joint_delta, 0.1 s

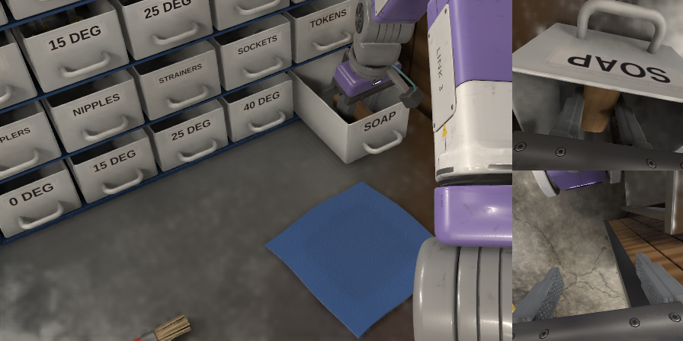R joints -41 34 -1 106 -18 54 52, 357 70 210, 0 0 -100, 0 100 0, 94. L joints 42 38 -28 88 3 24 27, 267 673 46, 3 28 -96, -100 0 -3, 35. Torso joints 301. Camera -236 20 729, 30 64 -71, 87 -49 -7

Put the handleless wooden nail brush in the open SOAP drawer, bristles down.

R500501500499500500500500 L506510505497503491498465
